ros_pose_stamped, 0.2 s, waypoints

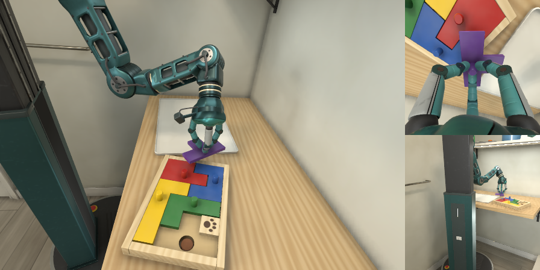R 371 -276 961, 1 0 -100, 34 94 1, 12, tips 0 -15 152, 13 7 151, -12 7 152. Base. Camera 142 -694 1319, 38 74 -56, 91 -41 9
pose: {position: {x: 0.3708, y: -0.2761, z: 0.9606}, orientation: {x: 0.175, y: 0.985, z: 0.003, w: 0.004}}
gripper: {position: 0.0122}
thumb: {thumb_x: 0.0000, thumb_y: -0.0145, thumb_z: 0.1516}
index: {index_x: 0.0126, index_y: 0.0073, index_z: 0.1513}
middle: {middle_x: -0.0122, middle_y: 0.0070, middle_z: 0.1516}
base: {forward: 0.0000, left: 0.0000, turn_left: 0.000}

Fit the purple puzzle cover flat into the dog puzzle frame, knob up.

pose: {position: {x: 0.3414, y: -0.3225, z: 0.9605}, orientation: {x: 0.252, y: 0.968, z: -0.001, w: 0.000}}
gripper: {position: 0.0001}
thumb: {thumb_x: 0.0000, thumb_y: -0.0010, thumb_z: 0.1446}
index: {index_x: -0.0040, index_y: -0.0025, index_z: 0.1414}
middle: {middle_x: 0.0046, middle_y: -0.0033, middle_z: 0.1408}
